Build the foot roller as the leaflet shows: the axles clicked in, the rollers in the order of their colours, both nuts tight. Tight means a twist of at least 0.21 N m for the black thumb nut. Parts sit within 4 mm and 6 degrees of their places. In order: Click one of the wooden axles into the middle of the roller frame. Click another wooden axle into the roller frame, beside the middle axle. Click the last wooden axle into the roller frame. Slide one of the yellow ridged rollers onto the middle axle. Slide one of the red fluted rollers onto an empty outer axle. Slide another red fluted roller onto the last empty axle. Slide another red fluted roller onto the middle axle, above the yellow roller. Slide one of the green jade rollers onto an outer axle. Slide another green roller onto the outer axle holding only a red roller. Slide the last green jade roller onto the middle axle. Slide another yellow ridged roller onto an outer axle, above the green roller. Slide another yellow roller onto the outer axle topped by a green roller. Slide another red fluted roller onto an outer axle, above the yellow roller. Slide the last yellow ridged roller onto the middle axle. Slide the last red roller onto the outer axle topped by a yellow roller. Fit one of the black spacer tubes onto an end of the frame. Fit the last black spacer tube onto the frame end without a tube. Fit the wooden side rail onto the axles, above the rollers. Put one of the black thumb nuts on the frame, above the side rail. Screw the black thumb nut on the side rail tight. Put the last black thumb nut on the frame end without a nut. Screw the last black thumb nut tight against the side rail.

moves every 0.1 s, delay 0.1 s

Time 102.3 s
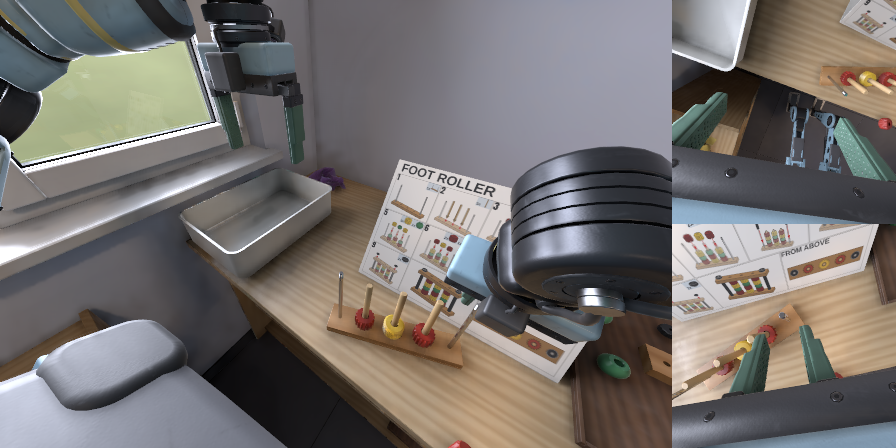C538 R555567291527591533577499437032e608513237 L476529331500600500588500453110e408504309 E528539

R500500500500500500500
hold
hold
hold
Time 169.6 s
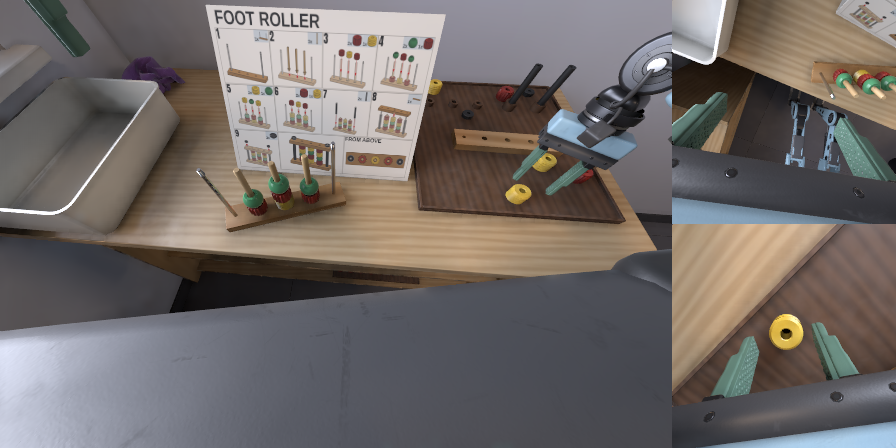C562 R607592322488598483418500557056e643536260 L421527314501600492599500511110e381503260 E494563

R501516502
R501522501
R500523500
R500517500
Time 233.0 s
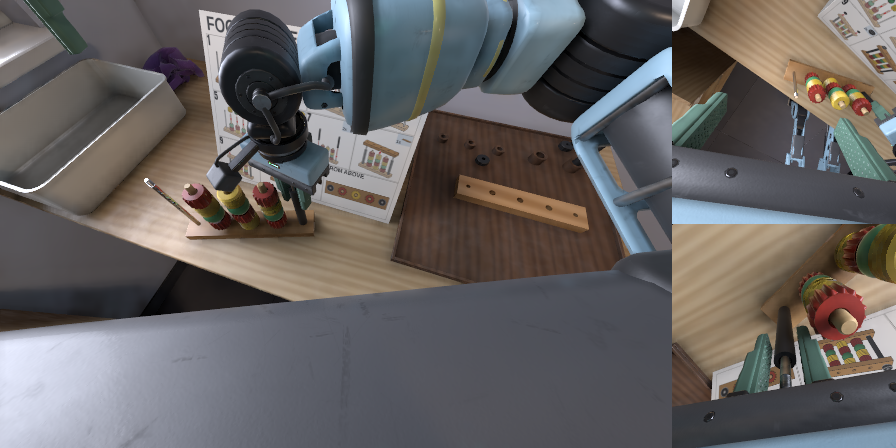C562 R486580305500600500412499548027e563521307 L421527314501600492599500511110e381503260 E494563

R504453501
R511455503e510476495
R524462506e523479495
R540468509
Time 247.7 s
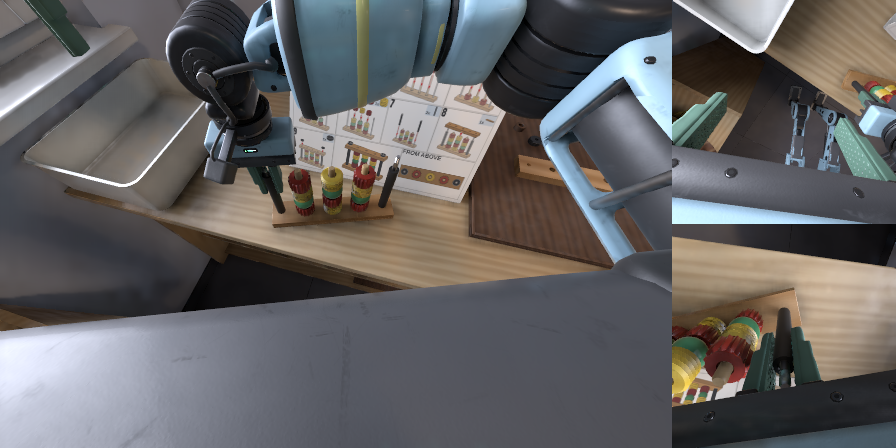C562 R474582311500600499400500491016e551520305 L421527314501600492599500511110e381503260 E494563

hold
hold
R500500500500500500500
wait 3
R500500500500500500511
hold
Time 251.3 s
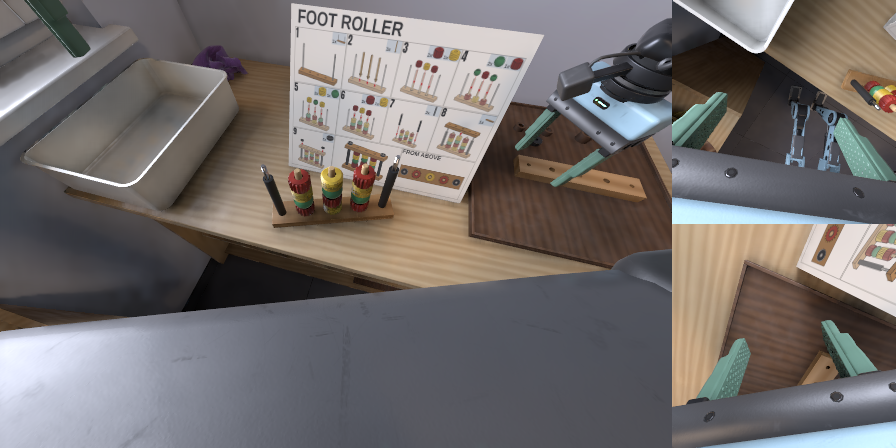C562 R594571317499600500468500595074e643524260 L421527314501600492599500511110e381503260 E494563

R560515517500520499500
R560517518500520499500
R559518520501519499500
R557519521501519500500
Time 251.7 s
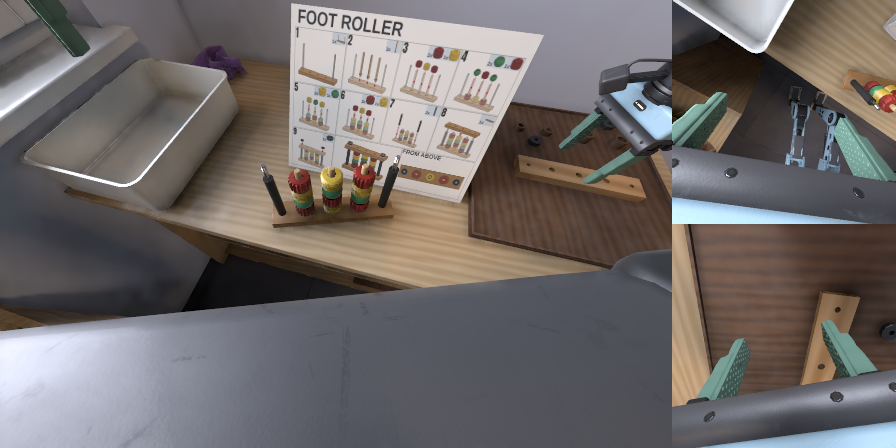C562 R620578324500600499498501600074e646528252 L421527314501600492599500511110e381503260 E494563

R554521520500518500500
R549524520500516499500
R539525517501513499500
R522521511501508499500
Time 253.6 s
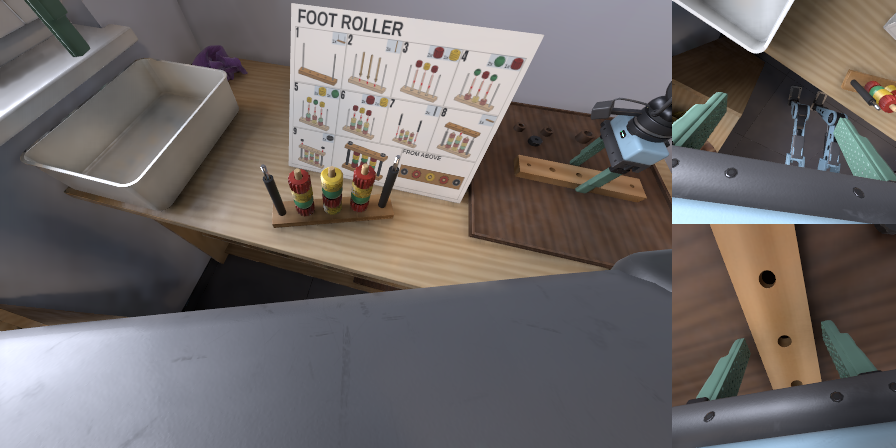C562 R647602335500600500529500596074e644532259 L421527314501600492599500511110e381503260 E494563

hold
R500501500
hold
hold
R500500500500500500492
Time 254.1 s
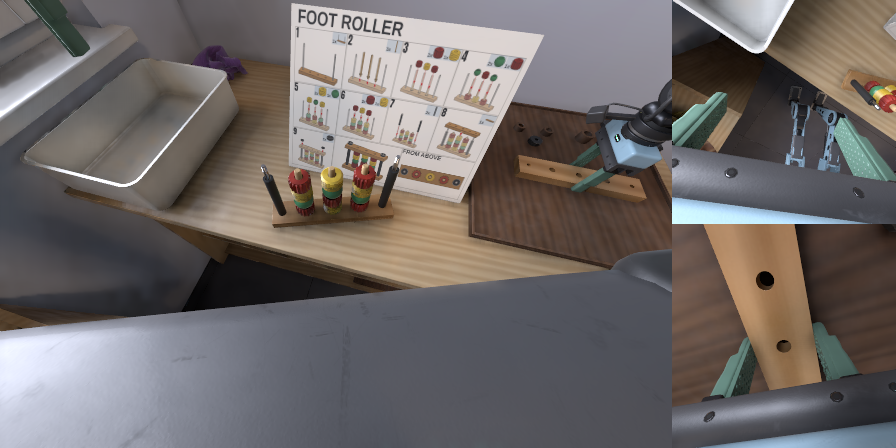C562 R647604335500600500529500596056e643532260 L421527314501600492599500511110e381503260 E494563

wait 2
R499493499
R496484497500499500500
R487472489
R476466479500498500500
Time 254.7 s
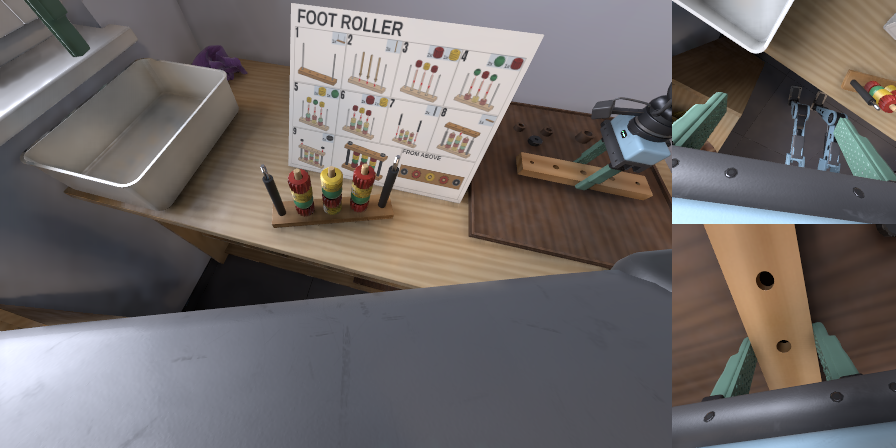C562 R645599334500600500529500596056e644532258 L421527314501600492599500511110e381503260 E494563

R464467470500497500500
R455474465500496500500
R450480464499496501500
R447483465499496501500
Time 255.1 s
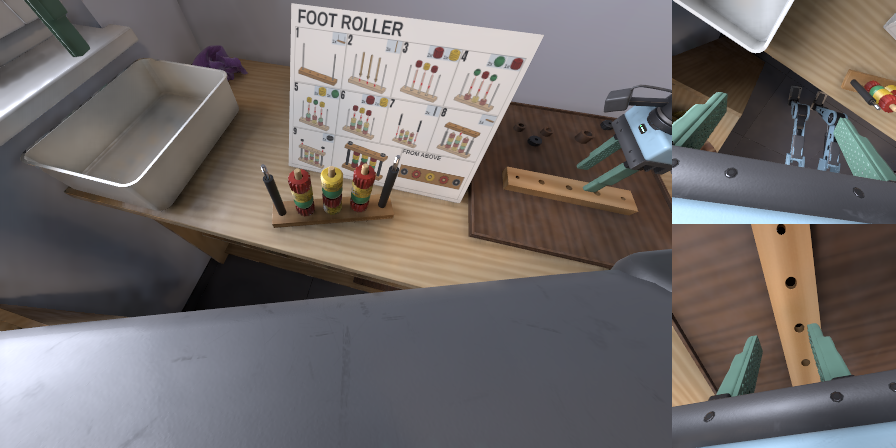C562 R629586321501600501524499597048e648531247 L421527314501600492599500511110e381503260 E494563

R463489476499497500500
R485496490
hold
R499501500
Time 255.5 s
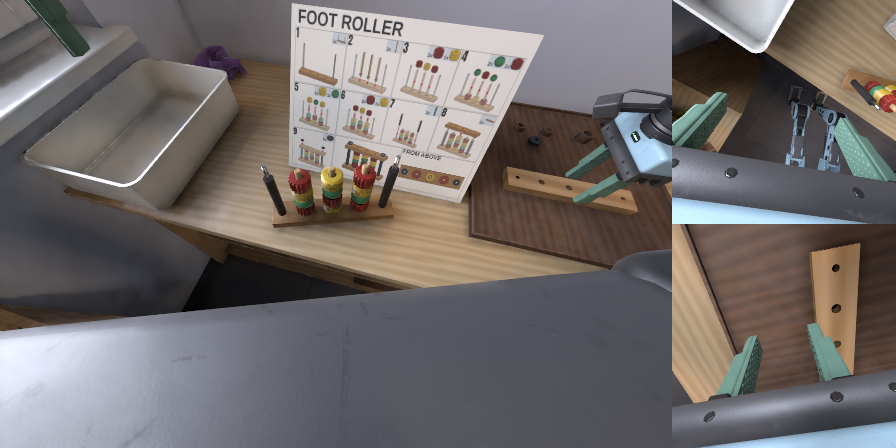C562 R617582313501600501521499598048e649531243 L421527314501600492599500511110e381503260 E494563

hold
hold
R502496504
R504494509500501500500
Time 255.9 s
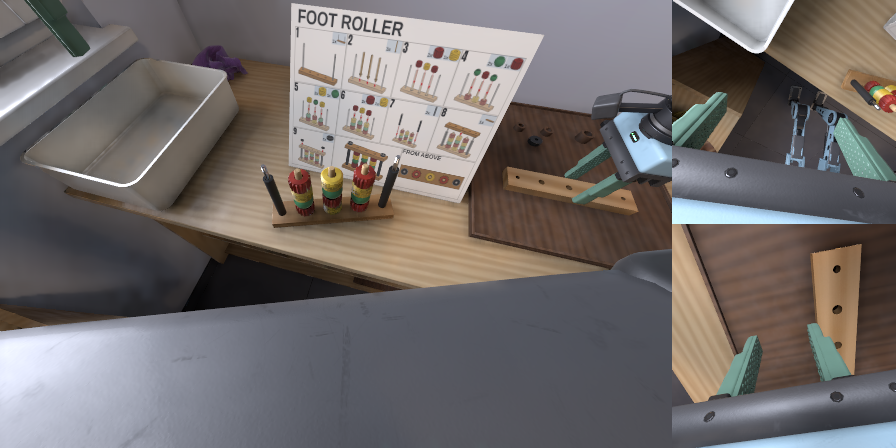C562 R617582313500600500521500598048e649531243 L421527314501600492599500511110e381503260 E494563

R508501522500503500500
R512511533500504500526
R513519535500503500500
R511522530500503500500
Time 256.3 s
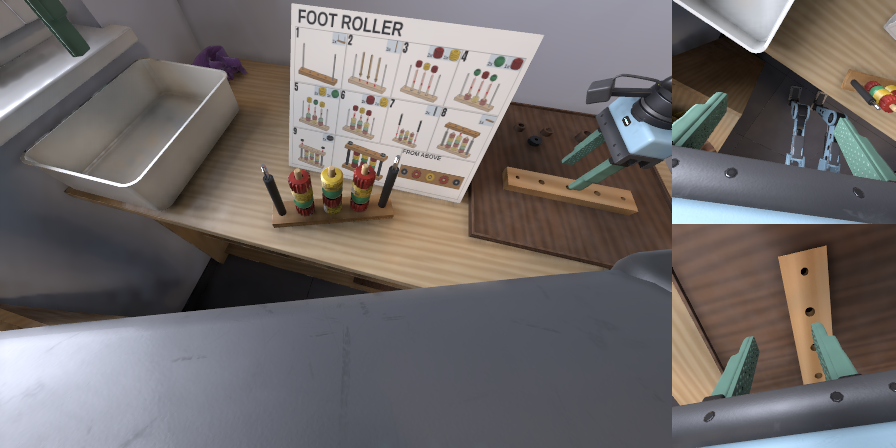C562 R621584324500600500525500597062e647530250 L421527314501600492599500511110e381503260 E494563

R507521518
R503517506
R501510501501500500500
hold
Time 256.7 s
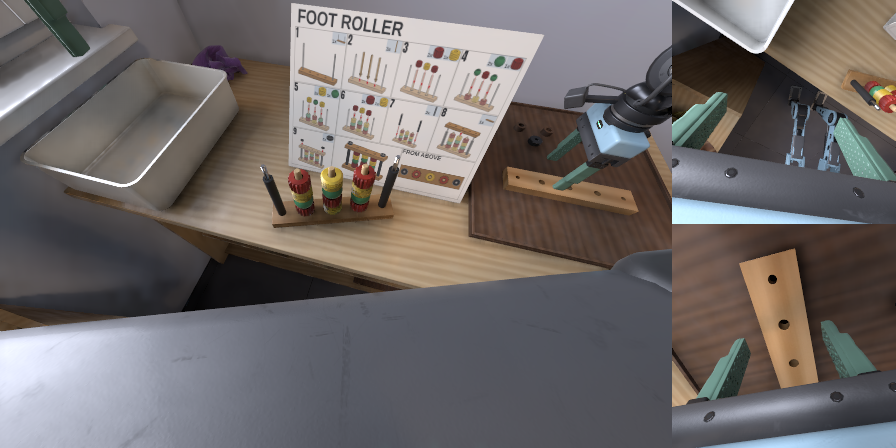C562 R623592330500600499527501596074e645531256 L421527314501600492599500511110e381503260 E494563

R500500500
hold
R500501500
R500508500
R499516500
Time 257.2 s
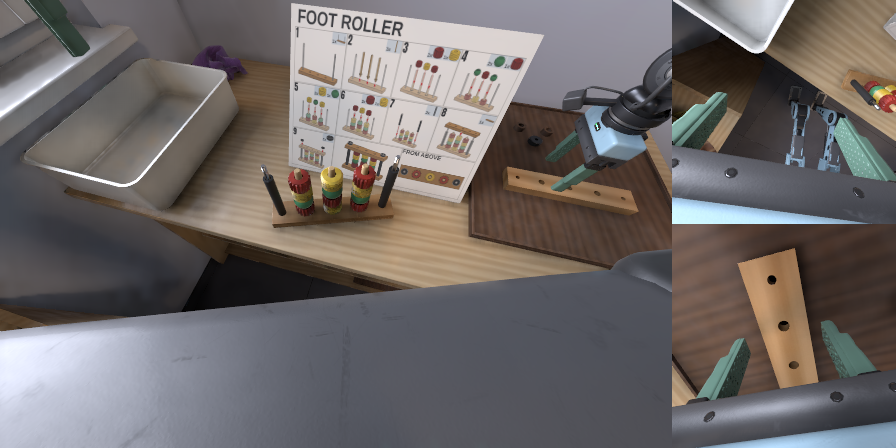C562 R623593330500600500527500596074e645531256 L421527314501600492599500511110e381503260 E494563

R499522500
R500523500
R500517500
R500509500500501500475
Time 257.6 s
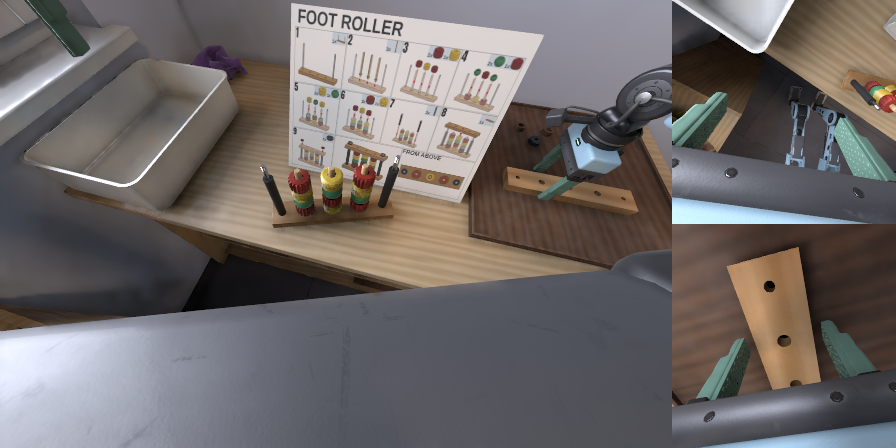C562 R623602330500600500527500596074e645533257 L421527314501600492599500511110e381503260 E494563

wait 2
R499500500
hold
R500500500500500500492
hold
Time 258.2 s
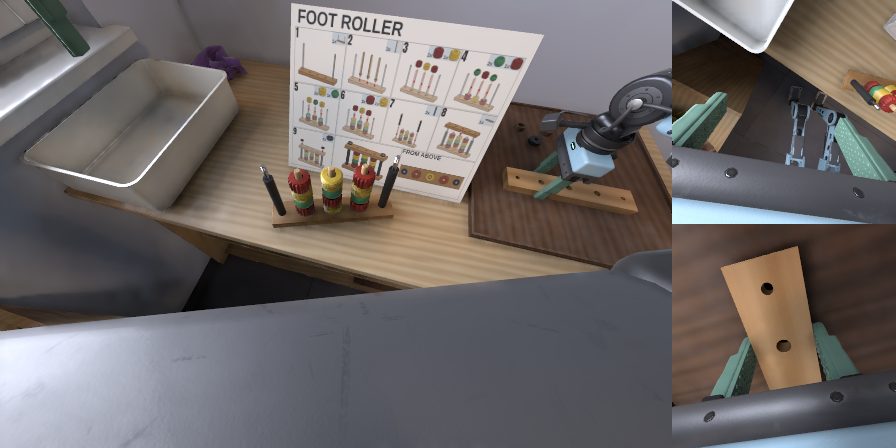C562 R623604330500600500528500596056e644534257 L421527314501600492599500511110e381503260 E494563

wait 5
R501492500
R501481500
R500464500
R500450499500499500500e502488497
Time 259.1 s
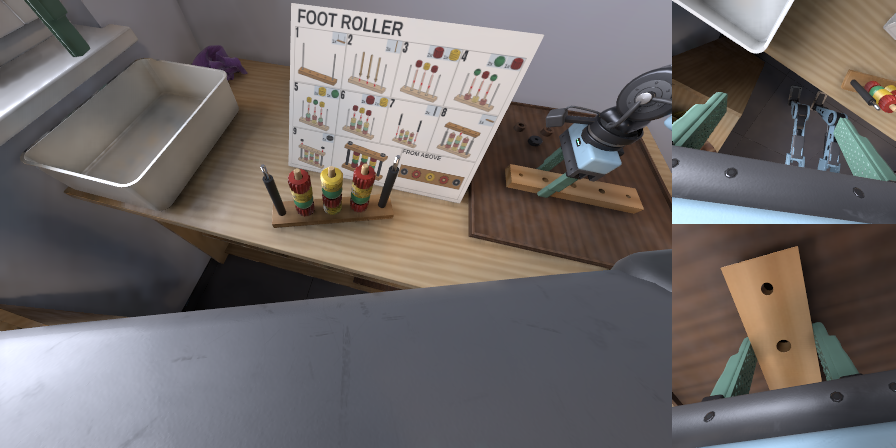C562 R623600330500600500528500596056e645533257 L421527314501600492599500511110e381503260 E494563

R500439499e502486498
R498437497e498487500
R492442491500499499500e499488500
R483450484500498499500
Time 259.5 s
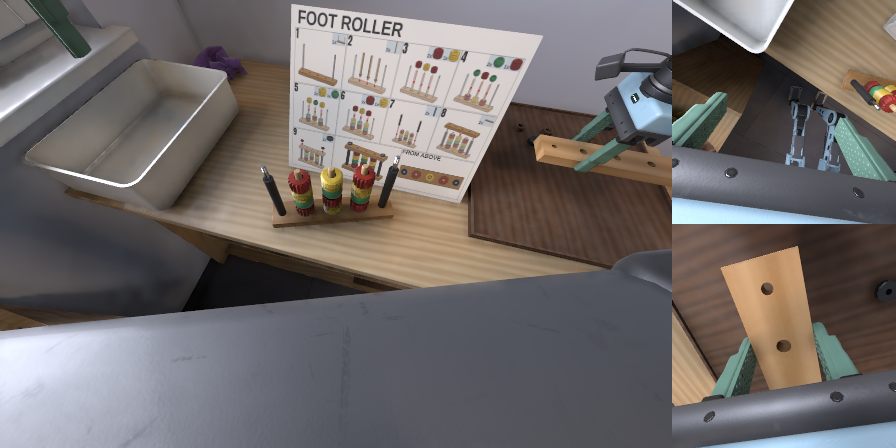C562 R623576330499600500527500596056e645528255 L421527314501600492599500511110e381504260 E494563

R472462473499497499500
R462474465499496500500
R454486462499496500500
R448495461499496500500
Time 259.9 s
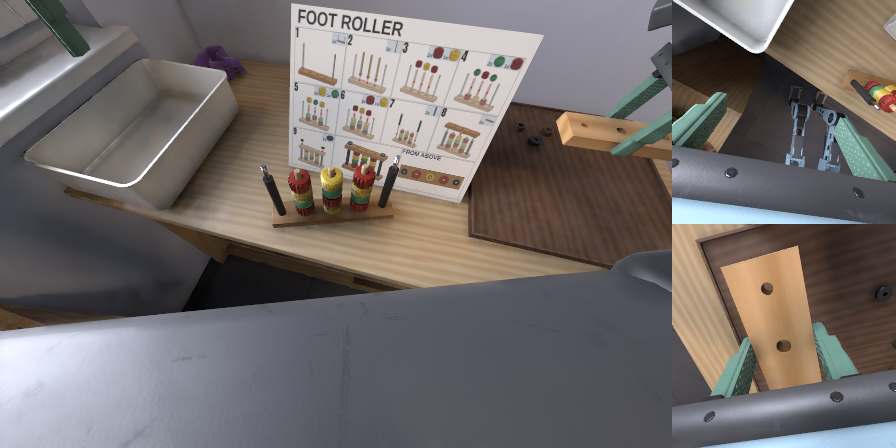C562 R611559319500600501523499597056e646525253 L421527314501600492599500511110e381503260 E494563

R444499464499495500500
R441500467499494500500e493488515
R439500472499494500500
R438499478499495500500
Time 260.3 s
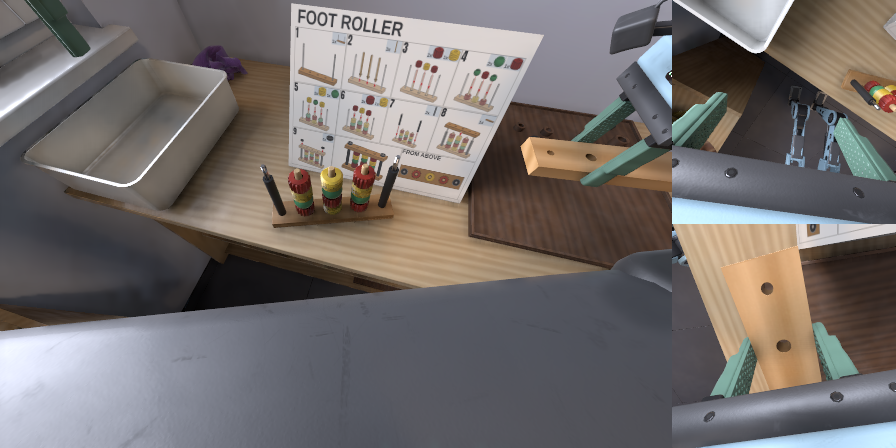C562 R588557304500600501516499599056e645523255 L421527314501600492599500511110e381503260 E494563

R436500484499495501500
R434500490500494501500e464479548
R433500497500494500500e455476550
R433500503499494500500e447478549
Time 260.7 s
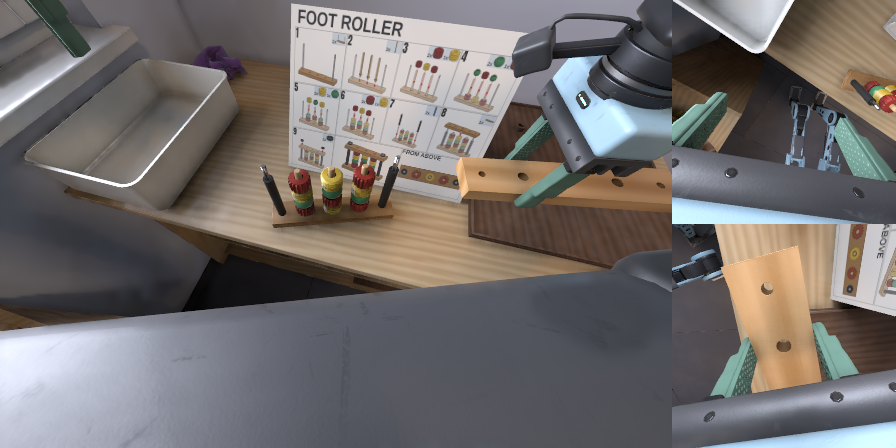C562 R561557297500600501508499600056e633515273 L421527314501600492599500511110e381504260 E494563

R433500509499495501500e442483545
R434500514500495501500e440487539
R435500519500495501500e438492534
R437501523500495500500e439496528
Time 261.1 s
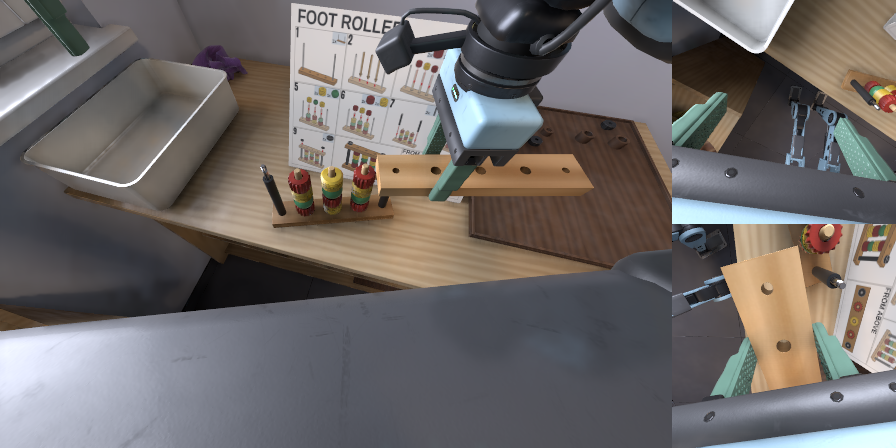C562 R532556300500600500500500600056e609506292 L421527314501600492599500511110e381503260 E494563

R441502525500495500500e442497521
R448503525500496501500
R462502520501498501500
R476503513501499501500
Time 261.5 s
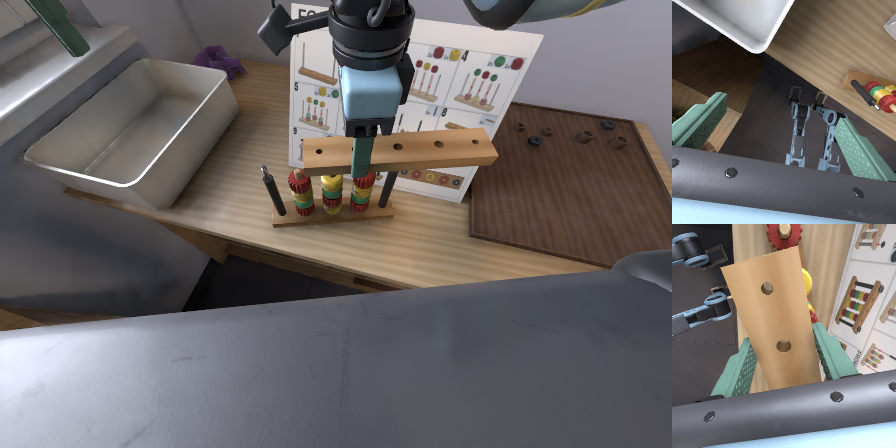C562 R508557310500600500493500600056e585505301 L421527314501600492599500511110e381503260 E494563

R489504506
R497503502
hold
hold
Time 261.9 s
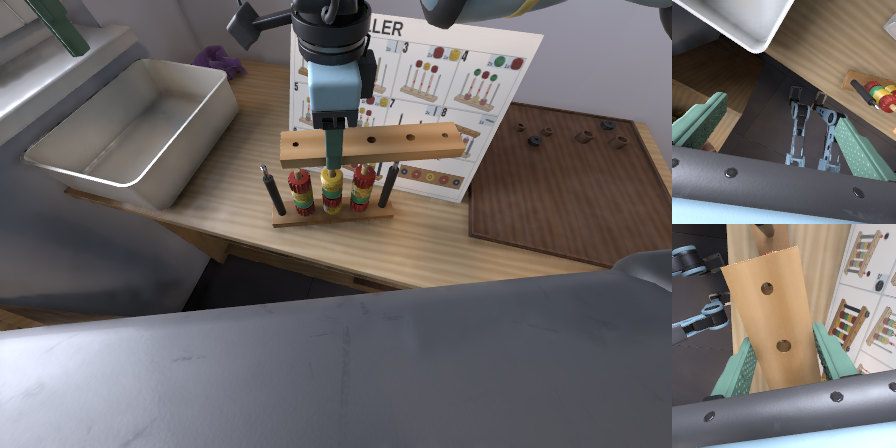C562 R502558313499600500492500600056e579506303 L421527314501600492599500511110e381503260 E494563

R500500500500499499500
hold
R499503499
R498507497499500499500
R498510496
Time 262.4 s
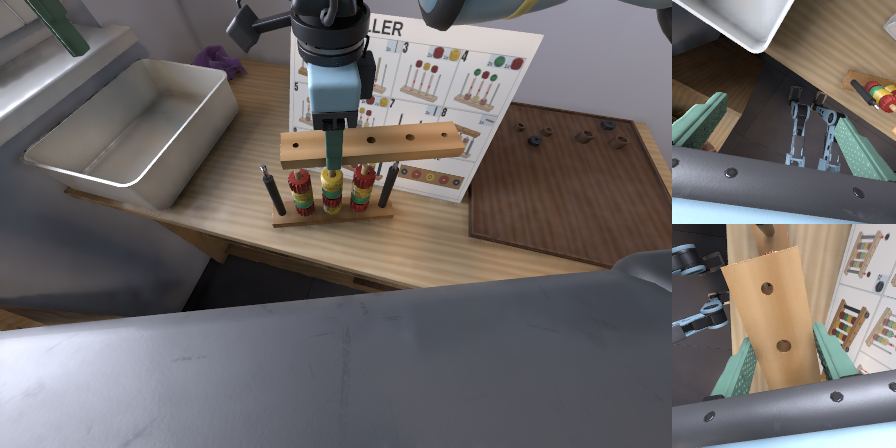C562 R501559313500600500492500600056e578507303 L421527314501600492599500511110e381503260 E494563

R499513498
R500512499
hold
hold
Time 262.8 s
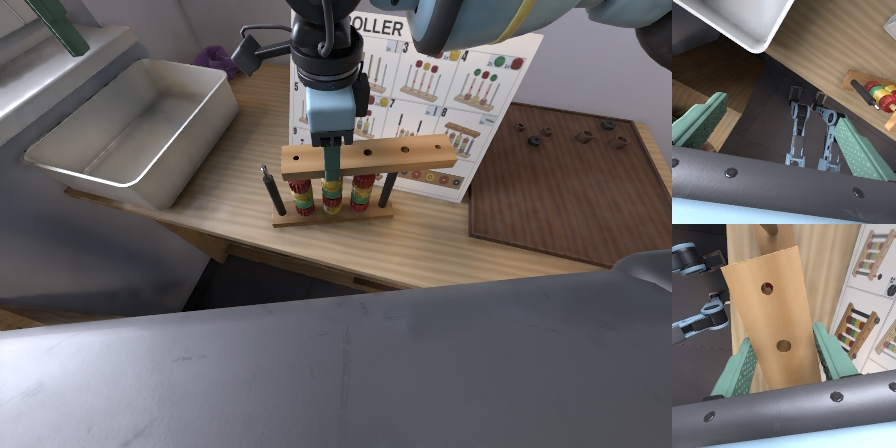C562 R501564312500600499491501600056e578509304 L421527314501600492599500511110e381503260 E494563

hold
R499487501
R499476502
R499480501
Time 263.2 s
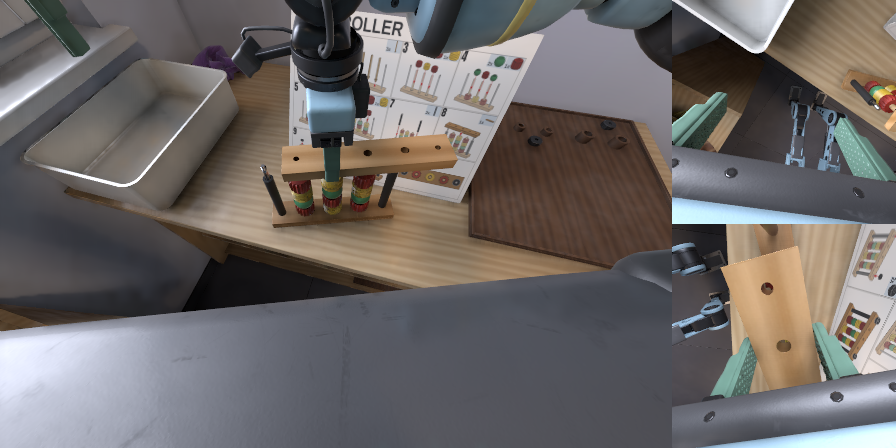C562 R501562312500600499492501600056e577509303 L421527314501600492599500511110e381503260 E494563

hold
hold
hold
R501504498500500501500
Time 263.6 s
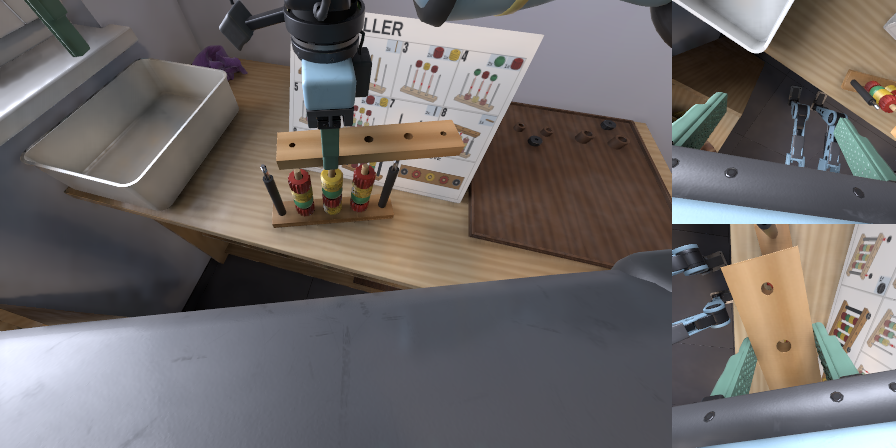C562 R500558313500600499492501600056e577506303 L421527314501600492599500511110e381503260 E494563

R502509497
R501513498
R500514499
R500509499
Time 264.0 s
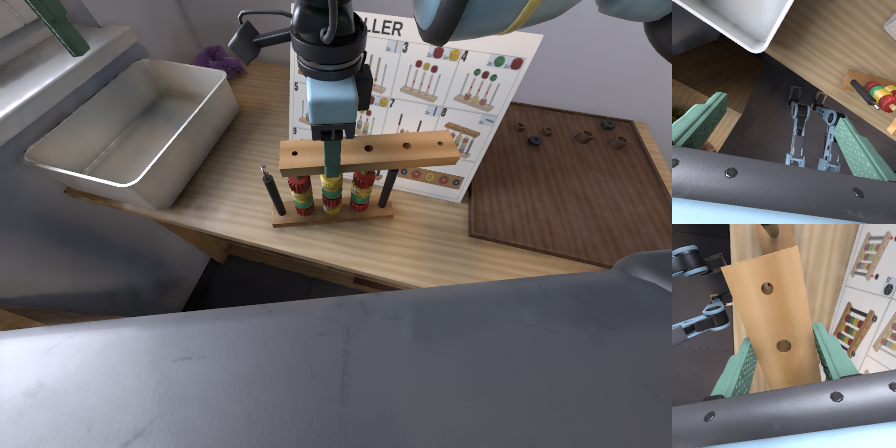C562 R501562312499600499492500600056e578508303 L421527314501600492599500511110e381503260 E494563

hold
hold
R500487500e500490497
R500476500
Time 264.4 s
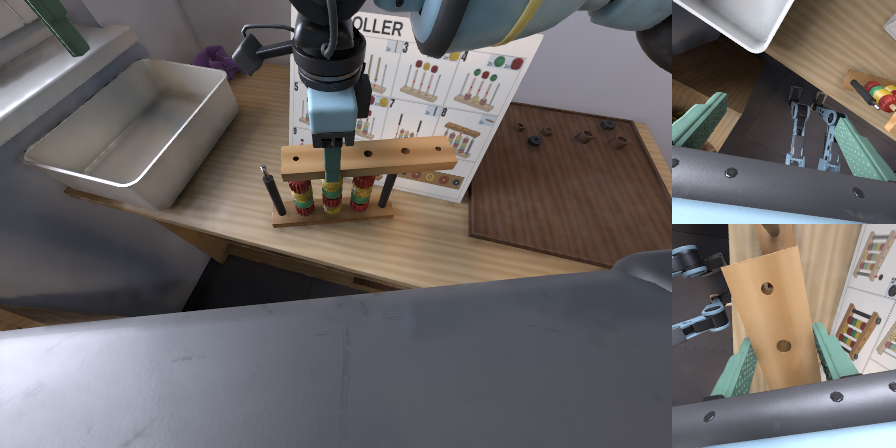C562 R501563312499600499492501600056e578510304 L421527314501600492599500511110e381503260 E494563

R500480500
hold
hold
hold
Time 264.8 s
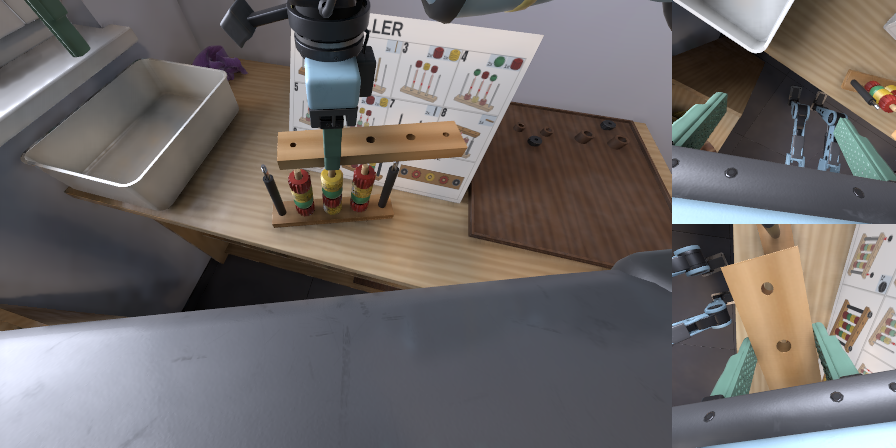C562 R501557312499600500492500600056e578506302 L421527314501600492599500511110e381504260 E494563

R499505500
R499511500499501500500
R500515500
R501514500
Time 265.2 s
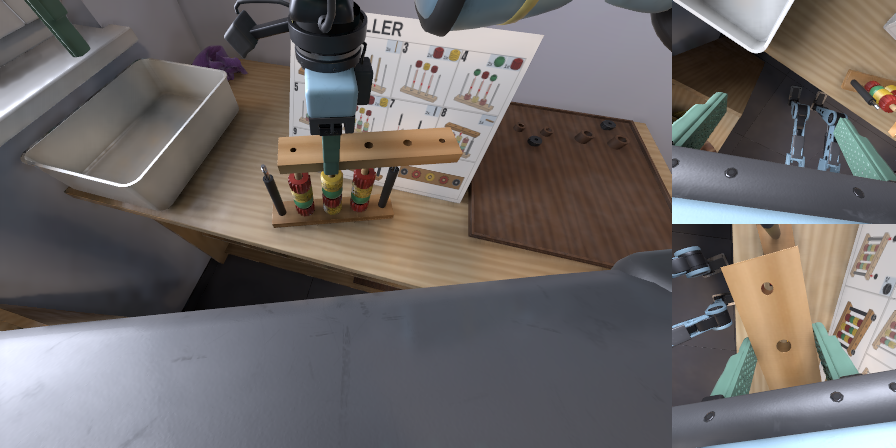C562 R501560312499600499492501600056e578507303 L421527314501600492599500511110e381503260 E494563

R500509500
R500502500
hold
hold
R500486500
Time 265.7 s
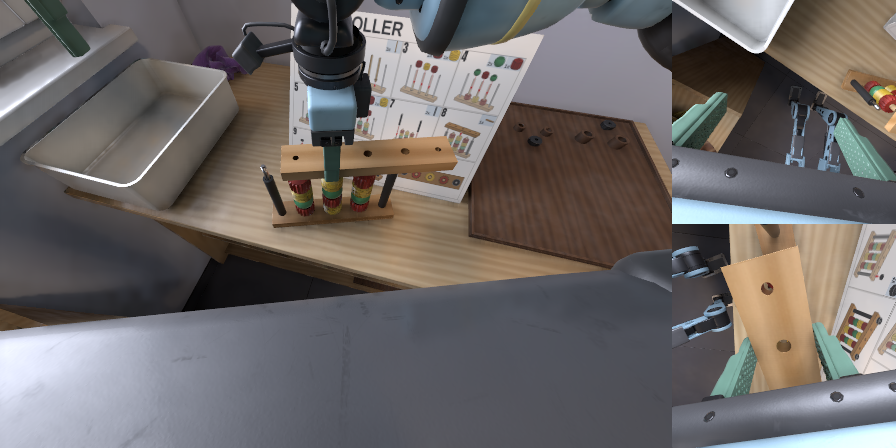C562 R501563312499600499492501600056e578509304 L421527314501600492599500511110e381503260 E494563

R500475500
R500481500
R500494499
R500499500
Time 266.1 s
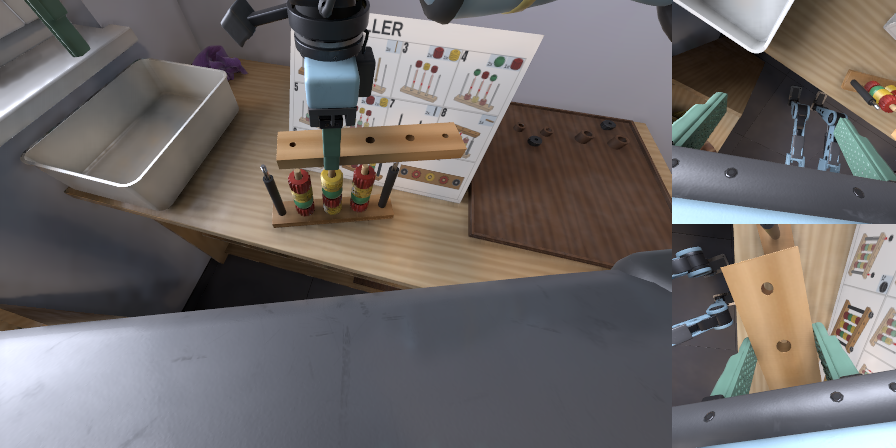C562 R501557312499600499492501600056e578506303 L421527314501600492599500511110e381504260 E494563

hold
R500501500
R500506499501500499500
R501512498
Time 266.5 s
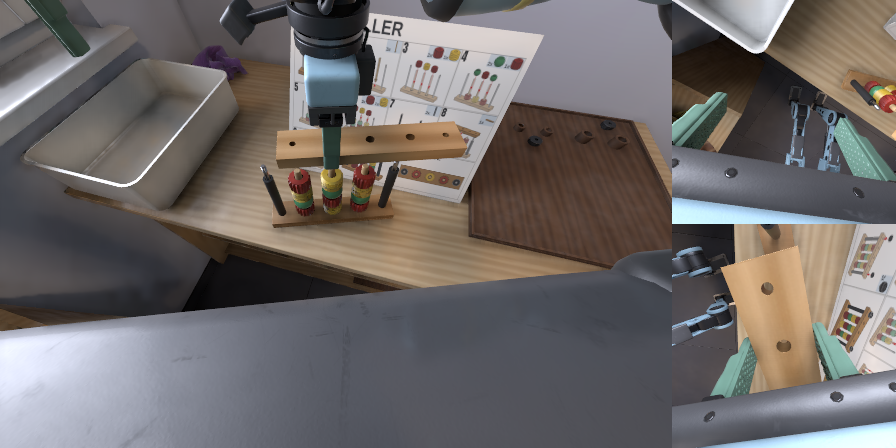C562 R501557312499600499492501600056e578506303 L421527314501600492599500511110e381503260 E494563

R500515498
R500515499
R500509500
hold
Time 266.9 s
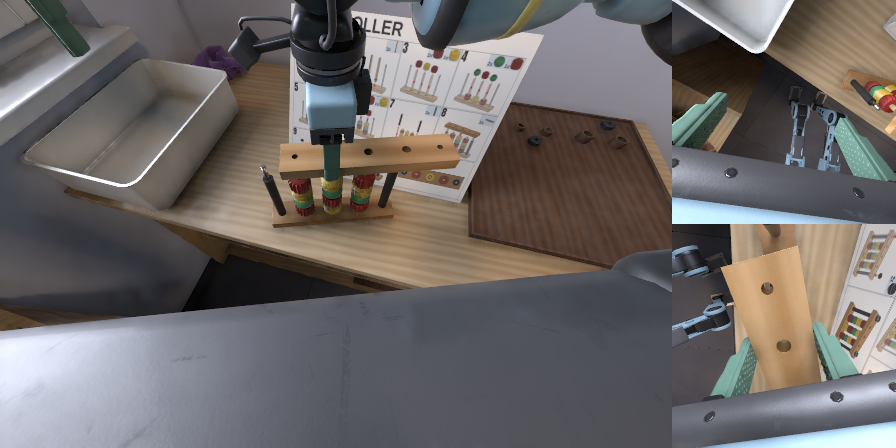C562 R501563311499600499492501600056e578509304 L421527314501600492599500511110e381503260 E494563

hold
hold
R500487500e500490497
R500476500
R500480499
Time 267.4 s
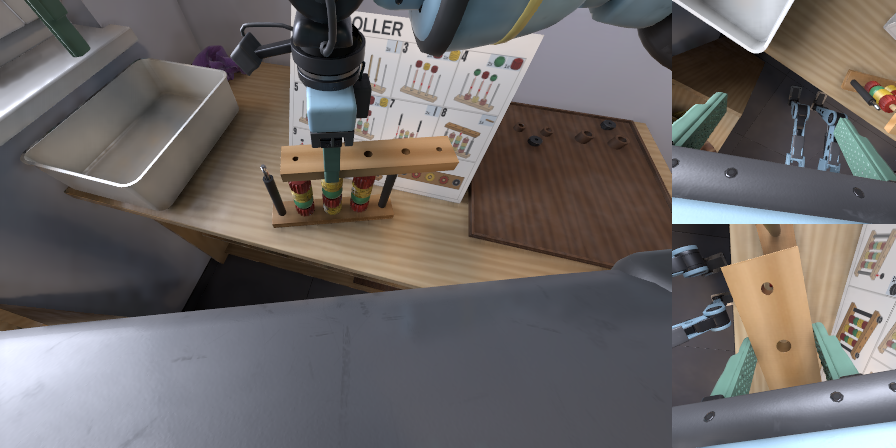C562 R501562311499600499492501600056e578508303 L421527314501600492599500511110e381503260 E494563

hold
hold
hold
R500503503500499500500
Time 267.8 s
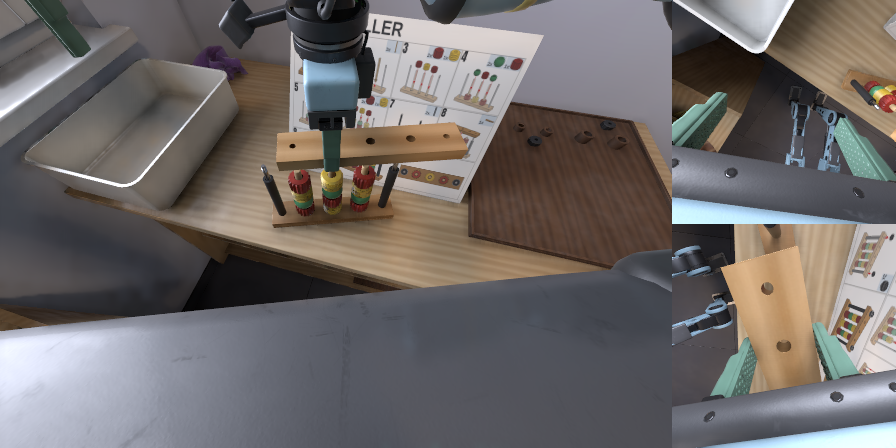C562 R501557311499600499492501600056e578506302 L421527314501600492599500511110e381504260 E494563

R500507505
R501510505
R501510504500499500500
R500512502
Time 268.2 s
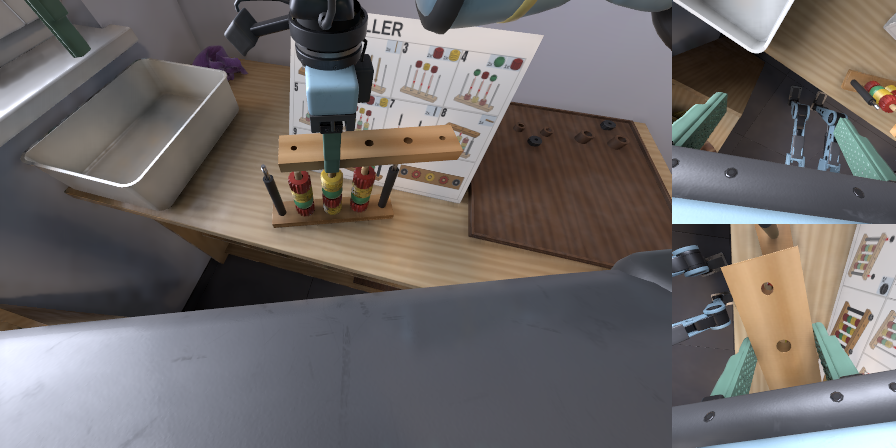C562 R501560313499600499492501600056e578507303 L421527314501600492599500511110e381504260 E494563

R500513501
R500508500
R500502500
hold
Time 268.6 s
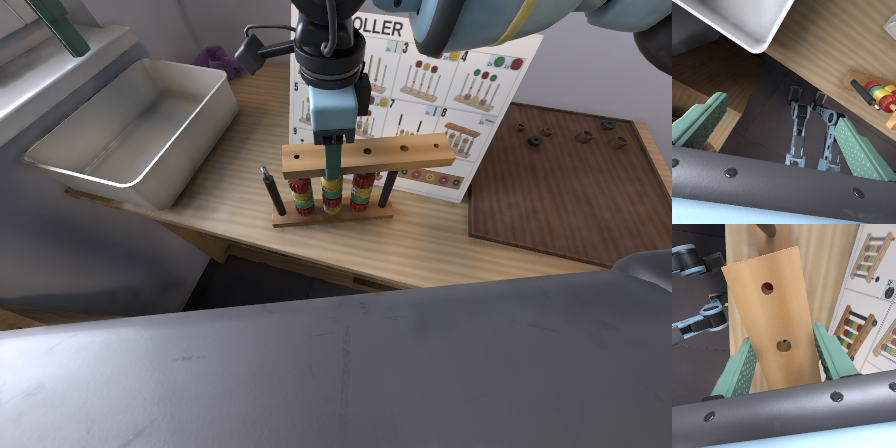C562 R501564313499600499491501600056e578510304 L421527314501600492599500511110e381504260 E494563

hold
R500514500
R500525500
R500520499
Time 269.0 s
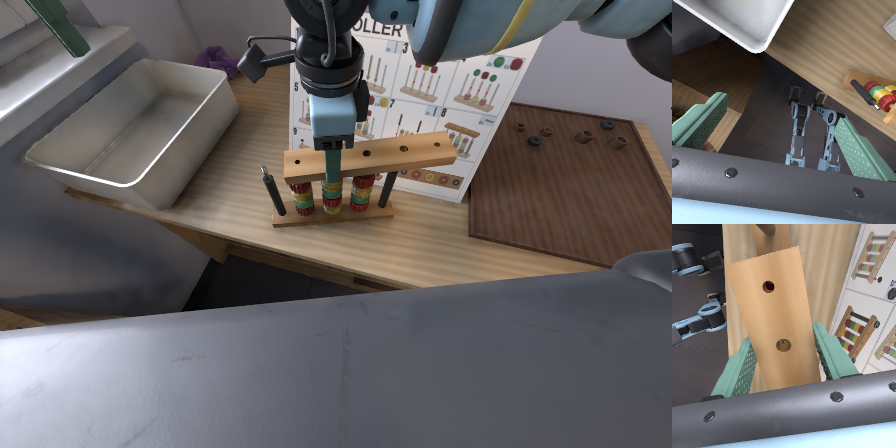C562 R501567313499600499491500600055e578511304 L421527314501600492599500511110e381504260 E494563

R501516500
hold
R501514500
R501511500
R501500500
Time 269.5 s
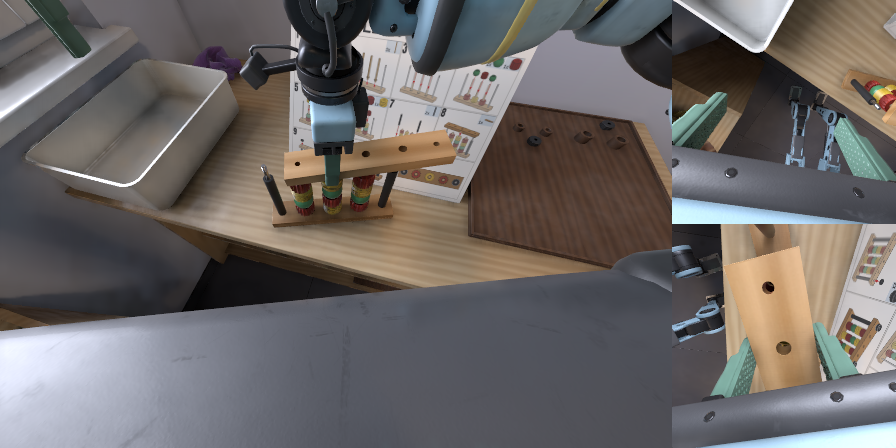C562 R501568314499600500490499600056e578512305 L421527314501600492599500511110e381504260 E494563

R501489501
R500487501
hold
hold
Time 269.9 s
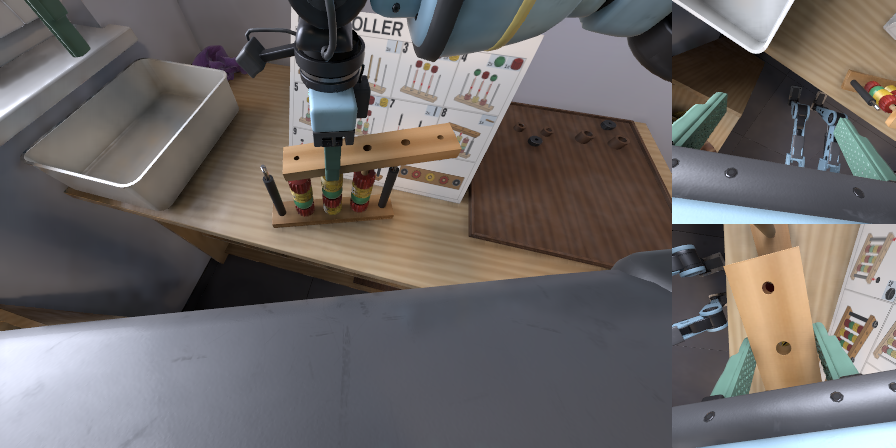C562 R501565313499600499491501600056e578511304 L421527314501600492599500511110e381504260 E494563

hold
R500498500500499501500e501497499
Re503498499
hold
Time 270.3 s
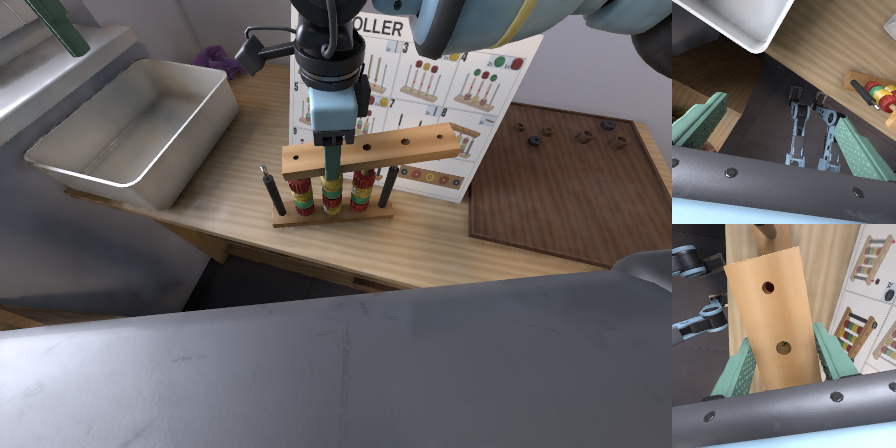C562 R501564313498600499490501599056e579510304 L421527314501600492599500511110e381503260 E494563

R500501500
R500512500
R500523500
R501518500
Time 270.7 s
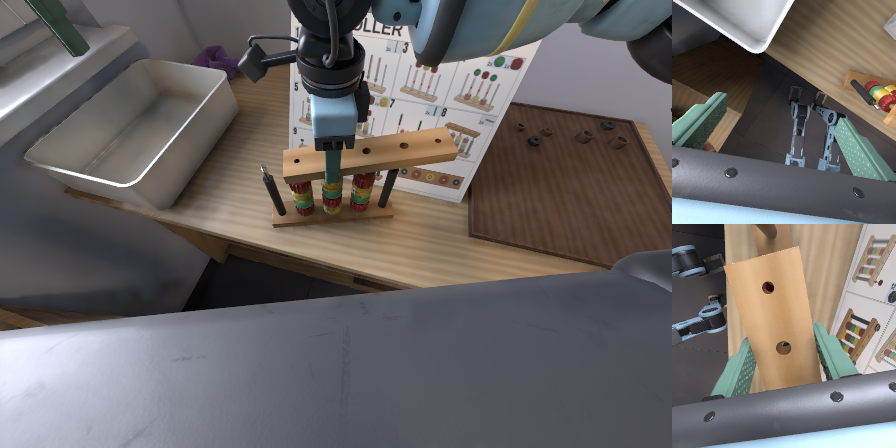C562 R501568313498600499490501599056e579511304 L421527314501600492599500511110e381503260 E494563

R501511500499500500500
hold
hold
R501498500
